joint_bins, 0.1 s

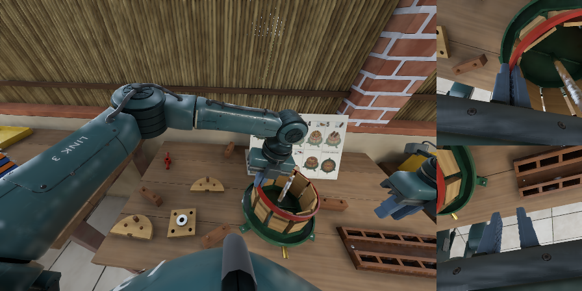R joints 82 92 -76 128 -86 94 37, 311 -378 233, 1 0 -100, -1 -100 0, 22. L joints 97 -7 -100 80 98 -88 -94, 398 -92 193, 0 13 -99, 1 -99 -13, 2. Torso joints 437. Base. Camera 114 8 574, 76 7 -64, 9 -100 0

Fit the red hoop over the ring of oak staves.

128 128 128 128 128 128 128 51 128 128 128 128 128 128 128 1 128 128 128 128
